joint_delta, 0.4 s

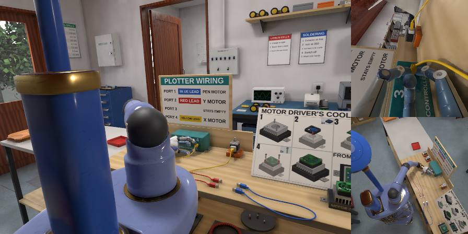R joints -48 87 -16 60 -68 82 -13, 625 143 52, 55 -83 -5, 31 26 -92, 13, tips 0 -4 141, 9 16 144, 18 -10 95. Torso joints 579. Base. Camera -386 -362 485, 83 51 -24, 51 -86 -6

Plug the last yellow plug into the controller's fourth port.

R506505498488498498493487t500515489i489479490m500500500 B500500500
